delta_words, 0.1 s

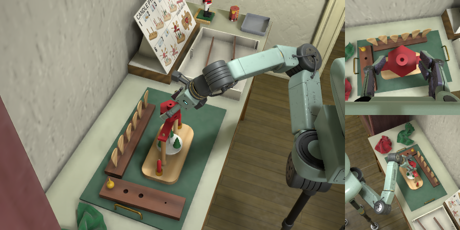R 19 876 812, -50 82 27, 48 0 87, 81. Base. Camera 1910, 2 75 66, 100 -3 0

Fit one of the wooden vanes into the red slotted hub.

R right 1 up 3 near 1 B500500500
